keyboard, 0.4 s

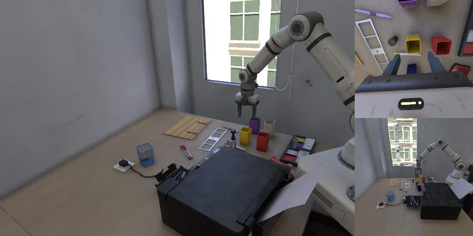R 312 613 1256, 0 100 1, 81 1 -58, 65. Base. Camera 785, -4 43 90, 100 9 0

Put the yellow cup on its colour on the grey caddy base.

> f29
